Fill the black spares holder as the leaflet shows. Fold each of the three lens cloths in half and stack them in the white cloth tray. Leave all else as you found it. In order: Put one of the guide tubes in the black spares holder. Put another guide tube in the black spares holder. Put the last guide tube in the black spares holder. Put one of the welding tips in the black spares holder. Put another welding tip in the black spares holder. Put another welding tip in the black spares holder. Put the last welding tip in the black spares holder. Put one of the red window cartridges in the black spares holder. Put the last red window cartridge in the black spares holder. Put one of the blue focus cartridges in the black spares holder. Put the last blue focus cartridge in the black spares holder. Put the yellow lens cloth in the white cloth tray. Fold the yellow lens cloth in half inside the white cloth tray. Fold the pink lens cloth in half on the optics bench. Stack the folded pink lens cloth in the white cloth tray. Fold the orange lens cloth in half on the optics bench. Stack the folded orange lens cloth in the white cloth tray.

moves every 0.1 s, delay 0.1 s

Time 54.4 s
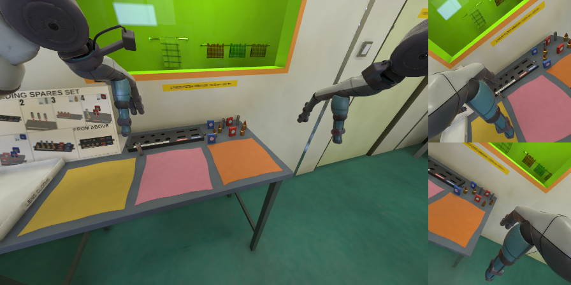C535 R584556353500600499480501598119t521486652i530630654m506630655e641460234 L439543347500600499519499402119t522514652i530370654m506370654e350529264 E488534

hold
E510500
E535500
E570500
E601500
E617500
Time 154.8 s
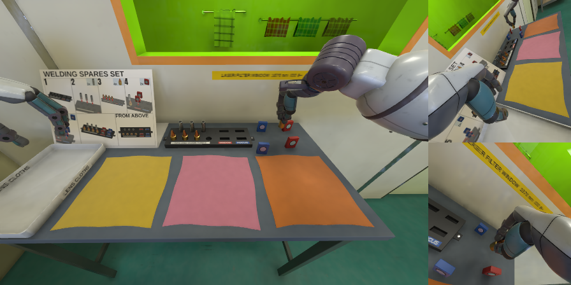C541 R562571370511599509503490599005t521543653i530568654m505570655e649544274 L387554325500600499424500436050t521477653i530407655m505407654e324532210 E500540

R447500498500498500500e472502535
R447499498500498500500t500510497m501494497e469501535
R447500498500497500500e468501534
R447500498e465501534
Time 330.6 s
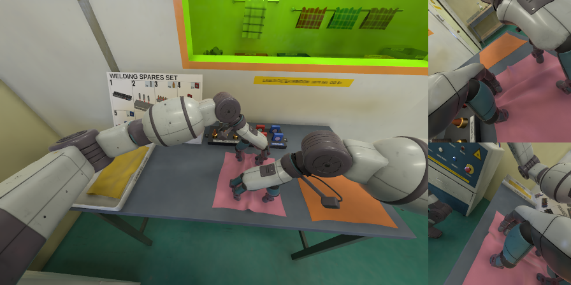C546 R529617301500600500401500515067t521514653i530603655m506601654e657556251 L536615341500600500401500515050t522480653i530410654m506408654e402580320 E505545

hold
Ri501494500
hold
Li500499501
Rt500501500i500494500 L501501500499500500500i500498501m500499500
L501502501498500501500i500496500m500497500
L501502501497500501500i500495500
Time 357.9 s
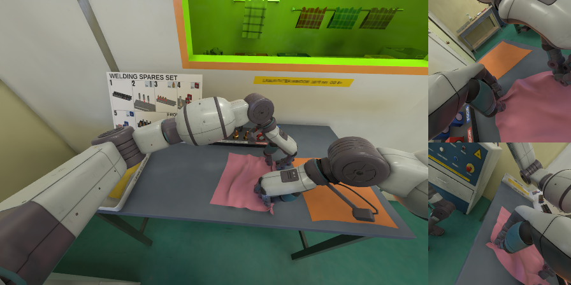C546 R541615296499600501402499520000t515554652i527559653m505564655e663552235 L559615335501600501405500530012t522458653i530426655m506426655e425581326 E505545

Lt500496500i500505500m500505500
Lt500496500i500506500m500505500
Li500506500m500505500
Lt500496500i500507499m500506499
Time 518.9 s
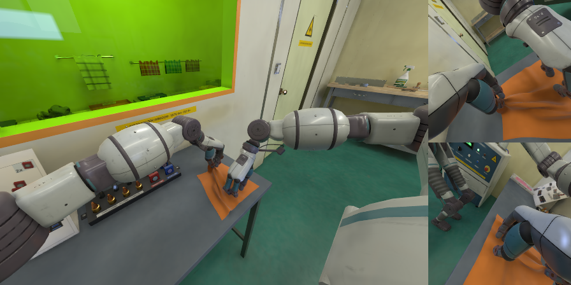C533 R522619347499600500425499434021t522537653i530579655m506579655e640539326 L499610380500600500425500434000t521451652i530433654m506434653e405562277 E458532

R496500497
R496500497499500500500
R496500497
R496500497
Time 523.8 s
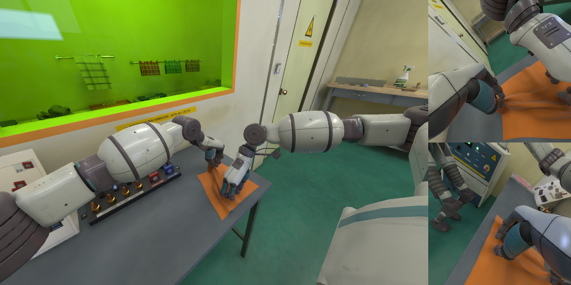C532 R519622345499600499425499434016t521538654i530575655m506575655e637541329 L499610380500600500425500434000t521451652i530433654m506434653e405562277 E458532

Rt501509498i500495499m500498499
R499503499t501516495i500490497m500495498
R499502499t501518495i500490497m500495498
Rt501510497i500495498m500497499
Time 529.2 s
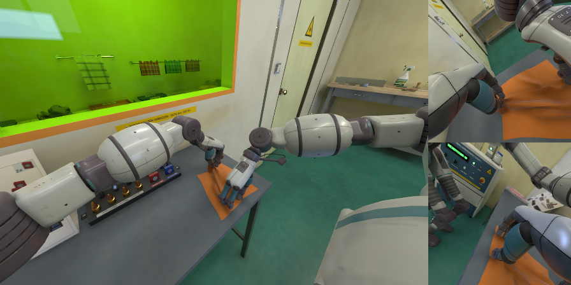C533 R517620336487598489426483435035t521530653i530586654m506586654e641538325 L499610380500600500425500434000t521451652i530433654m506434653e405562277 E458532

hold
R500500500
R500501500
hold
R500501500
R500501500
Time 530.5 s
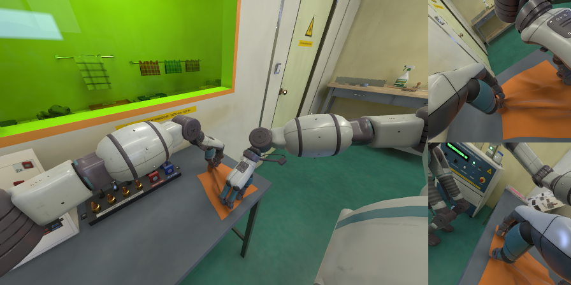C533 R517621336487599489426483435035t521530653i530586654m506586655e641538325 L499610380500600500425500434000t521451652i530433654m506434653e404560277 E458532

L498492495e494488498
L498491494e494493497
L497491494e494495497
L497491494
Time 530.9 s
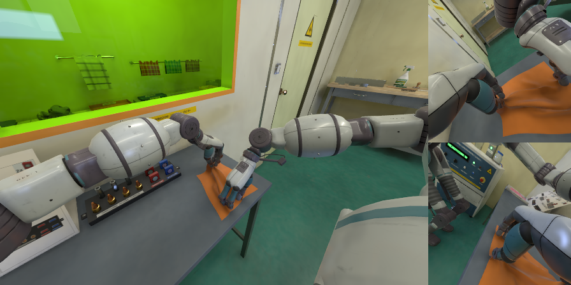C533 R517621336487599489426483435035t521530654i530586654m506586655e641538325 L498607378500600500425500434000t521451652i530433654m506434653e402556276 E458532

L497492494
L498491494
Rt501498500 L498491495
L498492495
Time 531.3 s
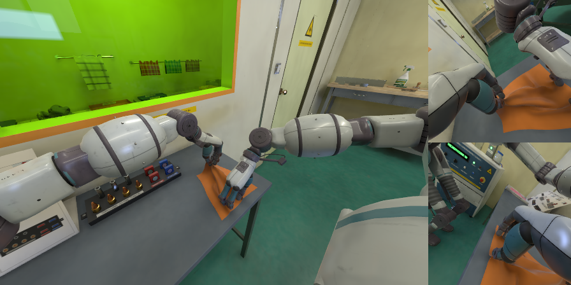C533 R517620336487599489426483435035t521530654i530586654m506586655e641538325 L497603375500600500425500434000t521451652i530433654m506434653e400554275 E458532

L498495496
L499497498
L499498499
hold
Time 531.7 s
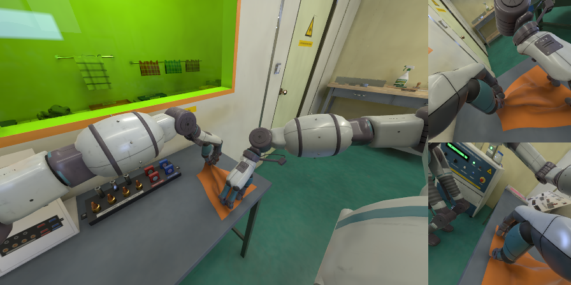C533 R517621336487599489426483435036t521530653i530586654m506586655e641538325 L497601374500600500425500434000t521451652i530433654m506434653e398552274 E458532

hold
Rt501498500
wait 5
L500500501
L499499501
L499499502
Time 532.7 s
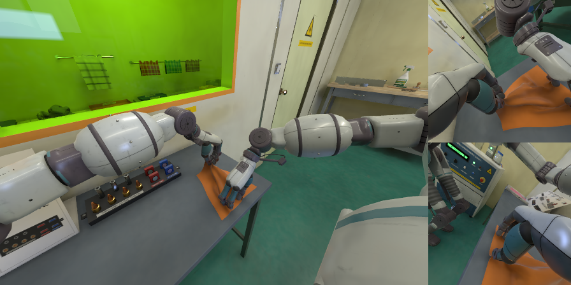C533 R517621336487599489426483435036t521530653i530586654m506586655e641538325 L496601374500600500425500434000t521451652i530433654m506434653e398552274 E458532

L499499502
L499499502
hold
L499499501
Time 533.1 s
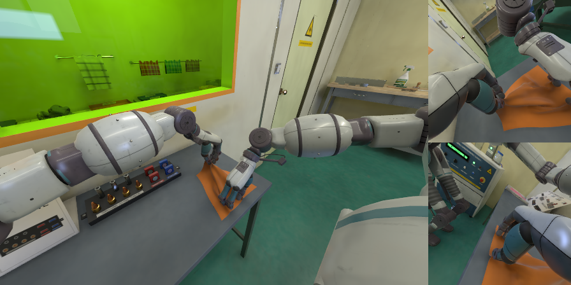C533 R517621336487599489426483435036t521530653i530586654m506586655e641538325 L496600374500600500425500434000t521451652i530433654m506434653e398552274 E458532

L499499501
L498499501
L499499501
Rt502499501 L499499502
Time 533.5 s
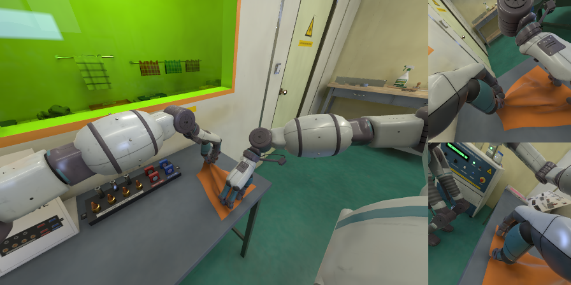C533 R517621336487599489426483435036t521530653i530586654m506586655e641538325 L496600375500600500425500434000t521451652i530433654m506434653e398552274 E458532

L499499502
hold
L499499501
L499499501
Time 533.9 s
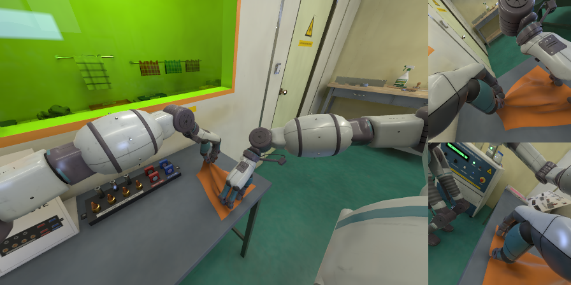C533 R517621336487599489426483435035t521530653i530586654m506586655e641538325 L495599375500600500425500434000t521451652i530433654m506434653e398552274 E458532

R500500500500500500500 L500500500
hold
Rt501498500
hold
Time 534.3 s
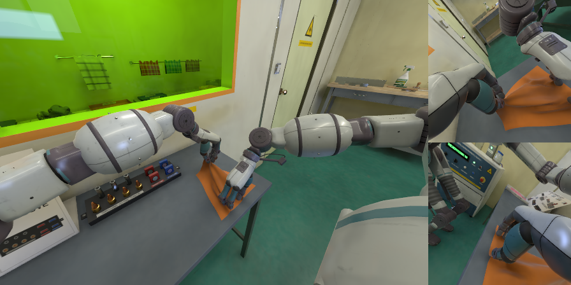C533 R517620336487599489426483435036t522530654i530586654m506586655e641538325 L495599375500600500425500434000t521451652i530433654m506434653e398552274 E458532

hold
Rt500499500
hold
R500499500
R500497500
R500494500
R500490500t499500500
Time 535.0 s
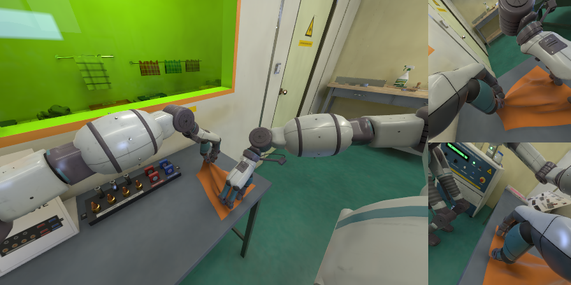C533 R517620336487599489426483435037t522529653i530586654m506586655e641538325 L495599375500600500425500434000t521451652i530433654m506434653e398552274 E458532

R500491500t499501500
hold
hold
hold
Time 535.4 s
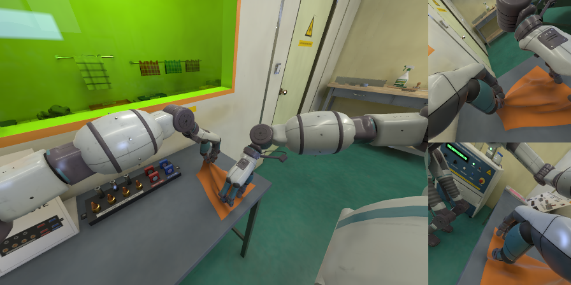C533 R517617336487599489426483435036t521530653i530586654m506586655e641538324 L495599375500600500425500434000t521451652i530433654m506434653e398552274 E458532

R500499502500500499500t500496500i500504500m500504500
R500498504501500498500
R500497507503500497500
R500496509504500496500
R500495511504500496500
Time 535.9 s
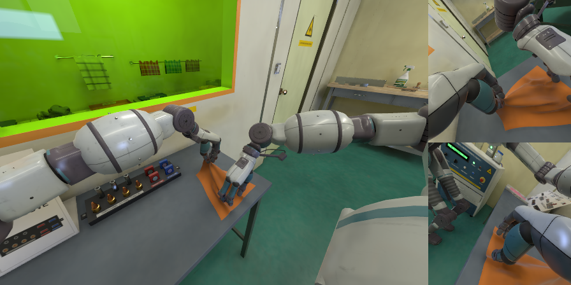C533 R518616339490599492426487435043t521526653i530590654m506590655e640538325 L495599375500600500425500434000t521451652i530433654m506434653e398552274 E458532

R500495512504500495500
R500495512504500495500
R500495511504500495500
R500496508
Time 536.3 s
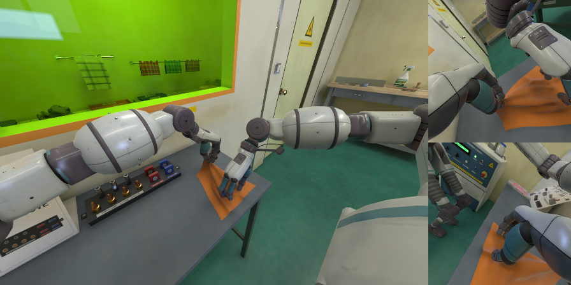C533 R518615343496600496425494434044t521526653i530590654m506590655e639539327 L495599375500600500425500434000t521451652i530433654m506434653e398552274 E458532

R500497506502500498500
hold
hold
hold
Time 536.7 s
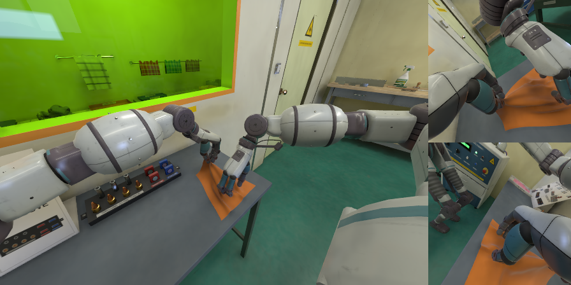C533 R518613346499600499425499434044t521526653i530590654m506590655e638539328 L495599375500600500425500434000t521451652i530433654m506434653e398552274 E458532

R500502500t500504500i500497500m500496500
R499504500500500499500i499499500m500498499
R499507500t501510499i499495500m500497499
R498509499t500502500i500499500m500498500
R498511499t500503499i500498500m500498500
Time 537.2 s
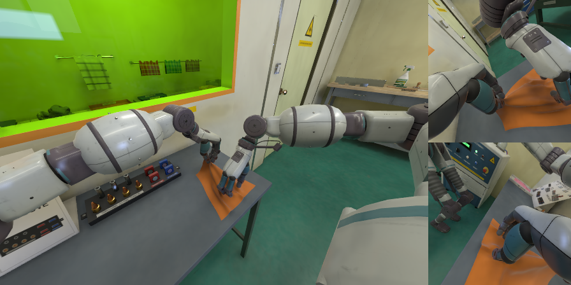C533 R518615346500600499425499434036t521530653i530588654m506588654e637540329 L495599375500600500425500434000t521451652i530433654m506434653e398552274 E458532

R498512500t500497500
R500512500t500498500
R500511500
R500508500
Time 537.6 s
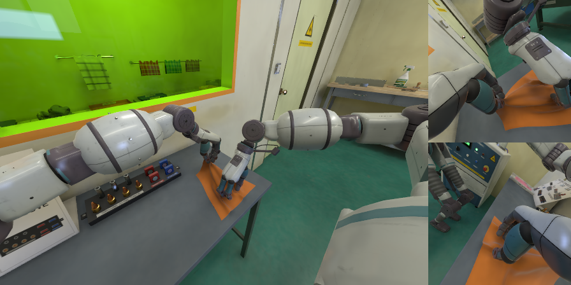C533 R517619345500600499425499434034t522531653i530586654m506586654e637541330 L495599375500600500425500434000t521451652i530433654m506434653e398552274 E458532

R500505500
hold
R500501500
hold
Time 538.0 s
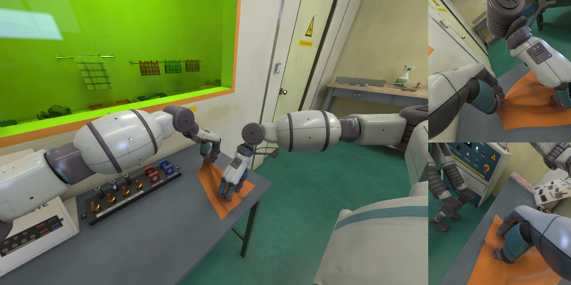C533 R517622345500600499425499434034t521531653i530586654m506586654e636541330 L495599375500600500425500434000t521451652i530433654m506434653e398552274 E458532

hold
hold
hold
R500502500
R500503500
R500503500
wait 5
Rt500499501
Ri501501501
hold
R500503500500500500500
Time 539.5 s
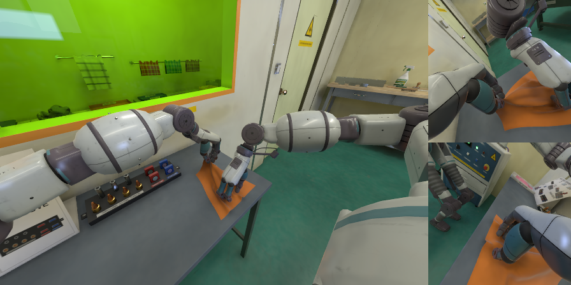C532 R517622346500600500425500434034t522531654i530585655m506586654e636541330 L495599375500600500425500434000t521451652i530433654m506434653e398552274 E458532

Rt500502500i500498500m500499500
Rt500506500i500495500m500496501
Ri500494500
Rt500507499i500493499m500495500
Ri500495499m500498499
Rt501512497i500490497m500496498
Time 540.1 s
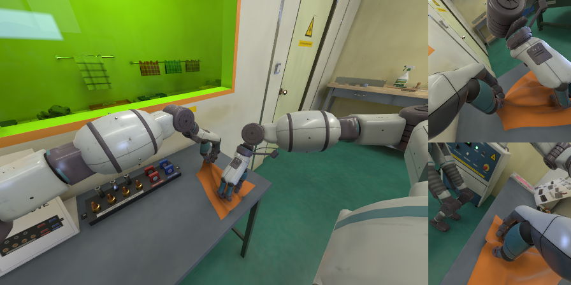C532 R517622345500600499425499434027t522535654i530583655m506582655e636541330 L495599375500600500425500434000t521451652i530433654m506434653e398552274 E458532

R502503501t501518495i499486496m500495498
Rt501516495i499486496m500495498
R501502501t501509497
R500502500t500501500i500498500m500498500
